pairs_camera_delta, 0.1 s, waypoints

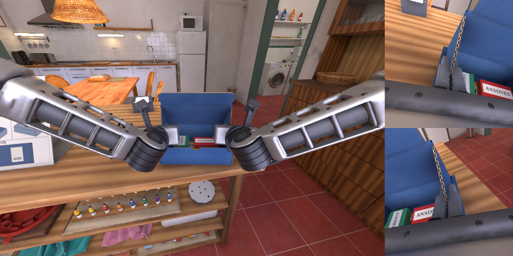R 120 -3 465, 5 -23 97, 100 7 -3, 2. L -96 -2 466, -4 -23 97, 100 -7 2, 2. Base. Head 0 30. Camera 344, 0 -87 -50

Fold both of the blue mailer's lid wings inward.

R: position x=+0 y=+2 z=+2 rotation rx=-1.7 ry=-0.2 rz=-0.3 grip=-2 | L: position x=+0 y=+2 z=+1 rotation rx=-1.7 ry=+0.0 rz=+0.3 grip=+14 | base forward=-1 left=+0 turn_left=+0.0 | head pan=-0.1 tilt=+0.1
